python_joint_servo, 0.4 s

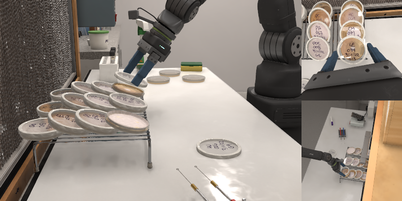R joints -29 22 106 -41 22 50, 525 220 111, 60 6 -80, 20 -98 8, 92. Camera 537 1130 304, -6 -96 -28, -100 7 -1
arm.servo_j([-0.508, 0.384, 1.856, -0.708, 0.379, 0.874])
arm.gripper.move(0.092)

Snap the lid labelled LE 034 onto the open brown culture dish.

arm.servo_j([-0.513, 0.410, 1.892, -0.960, 0.317, 1.132])
arm.gripper.move(0.078)
